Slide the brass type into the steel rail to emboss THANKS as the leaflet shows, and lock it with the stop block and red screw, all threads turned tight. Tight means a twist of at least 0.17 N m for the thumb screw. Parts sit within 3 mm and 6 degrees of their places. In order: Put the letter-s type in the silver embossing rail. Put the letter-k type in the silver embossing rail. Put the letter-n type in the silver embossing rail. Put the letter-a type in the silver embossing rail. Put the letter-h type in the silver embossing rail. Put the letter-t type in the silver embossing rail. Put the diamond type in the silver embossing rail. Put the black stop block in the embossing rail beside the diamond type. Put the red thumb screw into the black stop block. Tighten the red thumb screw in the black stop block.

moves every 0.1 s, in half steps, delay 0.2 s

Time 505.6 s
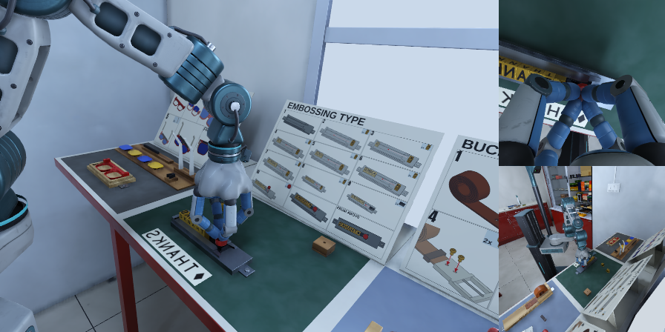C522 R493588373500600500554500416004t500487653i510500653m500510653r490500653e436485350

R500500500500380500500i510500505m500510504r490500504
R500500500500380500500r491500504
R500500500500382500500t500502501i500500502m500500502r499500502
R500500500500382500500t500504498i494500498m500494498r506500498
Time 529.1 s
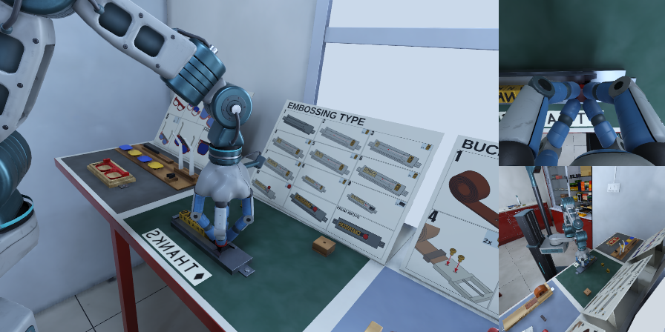C522 R493589373500600500477500403012t500484658i515500657m500515657r484500657e437485350

R498502500500586500500
R500500500500538500500
Rt500501500
hold
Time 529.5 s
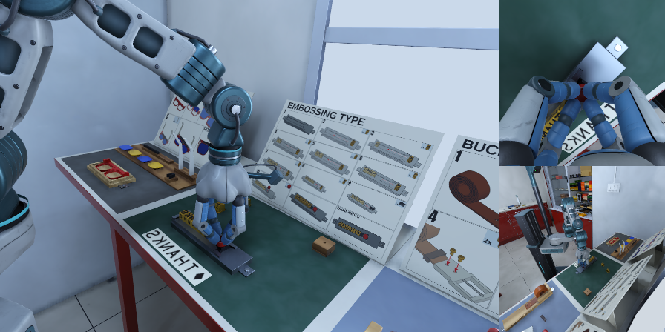C522 R493589373500600500419500441013t500484658i515500657m500516658r484500657e437485350

Rt500498500i503500501m500502500r497500501
R500498500t500493500i509500501m500508500r493500501
R500496500t500493500i511500500m500509499r493500500
R500496500500464498500i506500500m500506500
R500498500500416498500i501500500m500501500e494502501
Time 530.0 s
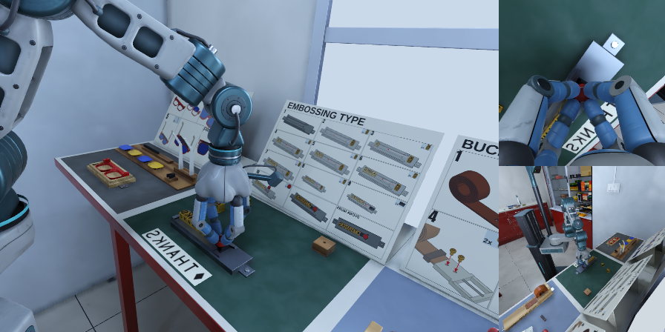C522 R493589373500600500418500442018t500482658i518500658m500518658r482500658e437485350

R500498500500388500500
R500500500500380500500
R500500500500378500500
R500500500500378500500
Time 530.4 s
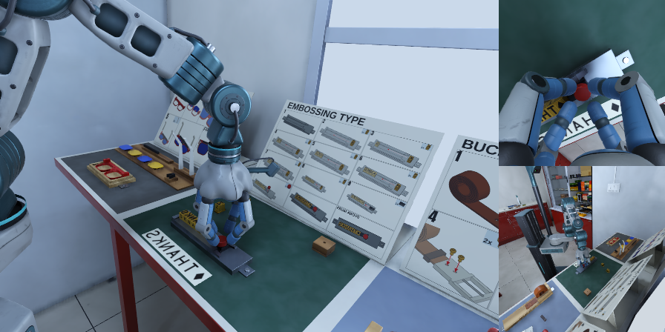C522 R493588373500600500467500406027t500477658i524500658m500523658r477500657e436485350

R500500500500380500500
R500500500500380500500
R500500500500380500500
R500500500500380500500
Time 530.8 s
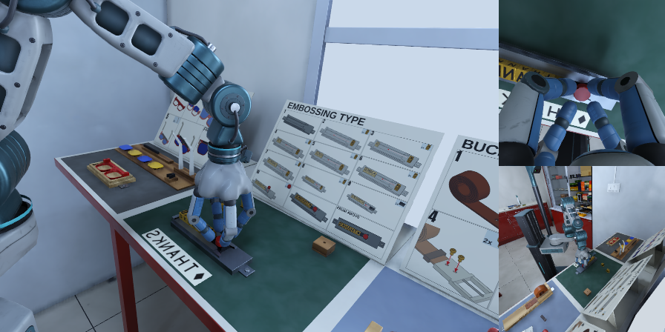C522 R493589373500600500553500415027t500477658i523500658m500523658r477500657e437484350

R500500500500380500500
R500500500500378500500
R500500500498378500500
R500500500498380500500
